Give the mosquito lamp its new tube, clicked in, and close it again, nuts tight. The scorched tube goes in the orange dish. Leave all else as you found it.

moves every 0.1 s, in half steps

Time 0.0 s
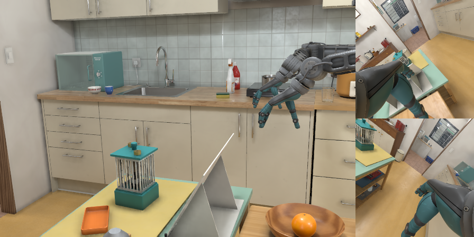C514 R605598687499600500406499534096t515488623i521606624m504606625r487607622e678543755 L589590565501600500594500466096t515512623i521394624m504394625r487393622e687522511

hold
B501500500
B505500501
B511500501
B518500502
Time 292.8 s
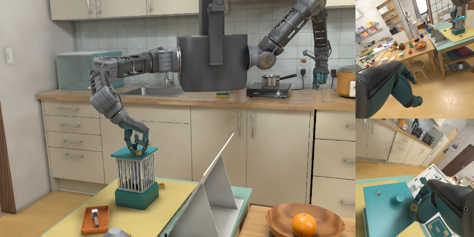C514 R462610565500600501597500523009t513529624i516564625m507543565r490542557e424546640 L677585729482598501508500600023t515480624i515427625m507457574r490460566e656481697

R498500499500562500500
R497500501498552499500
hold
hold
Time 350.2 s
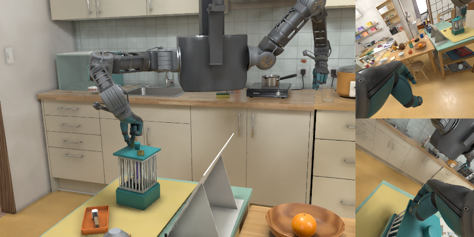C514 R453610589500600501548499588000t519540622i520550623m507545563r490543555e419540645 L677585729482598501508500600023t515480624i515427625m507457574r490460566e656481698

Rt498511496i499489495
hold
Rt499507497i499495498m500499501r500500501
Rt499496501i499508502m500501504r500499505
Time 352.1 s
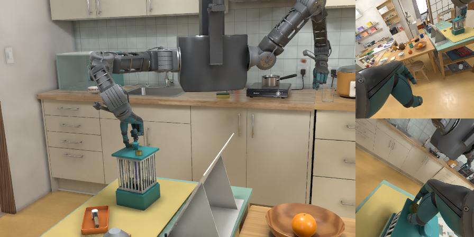C514 R454608589500600500547500588020t515522624i515571626m506544574r490540566e419540646 L678585729482598501508500600023t515480624i515427625m507457574r490460566e656481698

R502424508t500497500e490470517
R504428521
R511432541
R514440559
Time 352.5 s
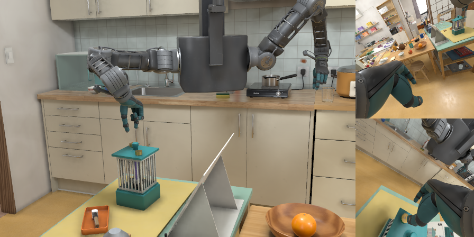C514 R455593593500600500547500588025t515519624i515575626m506544574r490540566e416535650 L677585729482598501508500600023t515480624i515427625m507457574r490460566e656481697

R518448568
R516456567
R513466552
R507478535
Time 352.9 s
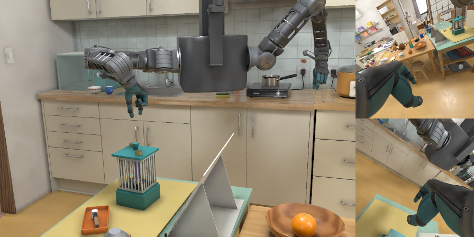C514 R458584606500600499547501588025t515519624i515575626m506544574r490540566e410535660 L677585729482598501508500600023t515480624i515427625m507457574r490460566e656481697

R504490516
hold
hold
hold
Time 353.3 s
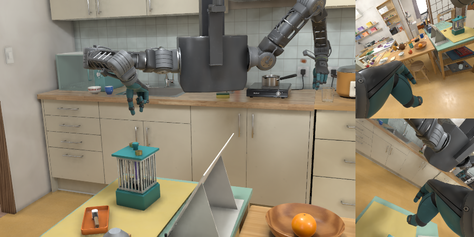C514 R458583609500600500547500588025t515519624i515575626m506544574r490540566e409535662 L677585729482598501508500600023t515480624i515427625m507457574r490460566e656481697

hold
hold
hold
hold
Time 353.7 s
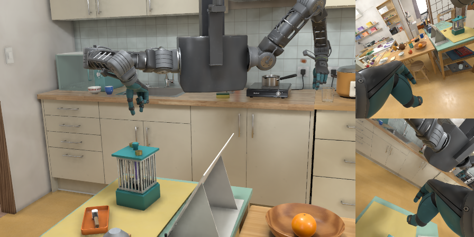C514 R458583609500600500547500588025t515519624i515575626m506544574r490540566e409535661 L677585729482598501508500600023t515480624i515427625m507457574r490460566e656481697

hold
hold
hold
hold
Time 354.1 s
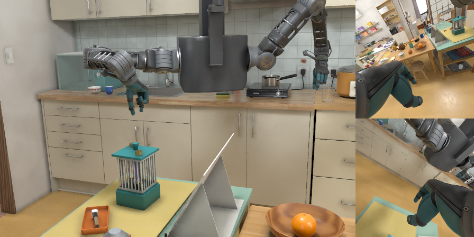C514 R458583609500600500547500588025t515519624i515575626m506544574r490540566e409535661 L677585729482598501508500600023t515480624i515427625m507457574r490460566e656481697

done
